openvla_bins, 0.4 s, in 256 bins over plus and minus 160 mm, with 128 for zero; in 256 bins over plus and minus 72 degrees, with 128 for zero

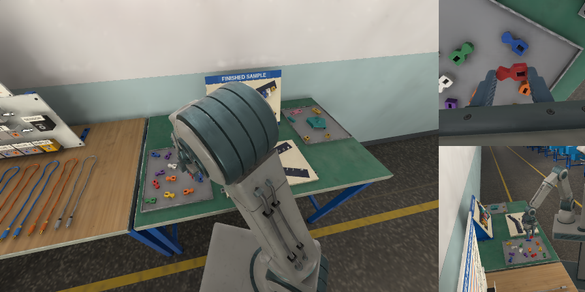R -117 123 690, -1 66 75, 66 56 -49, 43. Base. Head 12 49. Camera 668, 0 -66 -75

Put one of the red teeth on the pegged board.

207 106 135 127 145 148 78 128 128 128 128 128
